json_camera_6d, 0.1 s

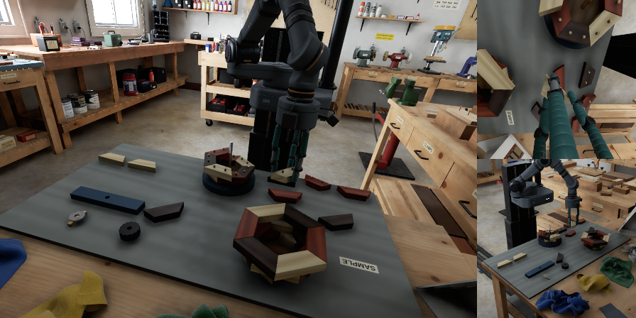R 133 33 695, -7 89 46, -53 -42 74, 52. Base. Camera 459, 8 -88 -47
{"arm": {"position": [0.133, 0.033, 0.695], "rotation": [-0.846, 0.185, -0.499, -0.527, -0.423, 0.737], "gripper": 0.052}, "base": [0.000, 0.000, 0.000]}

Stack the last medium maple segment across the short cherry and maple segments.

{"arm": {"position": [0.094, 0.006, 0.738], "rotation": [-0.969, 0.042, -0.244, -0.235, -0.467, 0.852], "gripper": 0.043}, "base": [0.000, 0.000, 0.000]}
